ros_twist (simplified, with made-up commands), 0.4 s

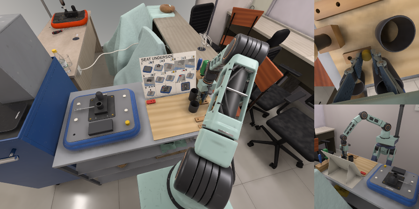R 523 -329 48, 0 0 -100, 0 100 0, 25. Base. Camera -6 118 772, 61 -14 -78, -23 -97 0

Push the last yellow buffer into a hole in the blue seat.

twist: {linear: {x: 0.000, y: 0.000, z: 0.058}, angular: {x: 0.00, y: 0.00, z: 0.00}}
gripper: {position: 0.017}
cmd_vel: {linear: {x: 0.000, y: 0.000}, angular: {z: 0.000}}
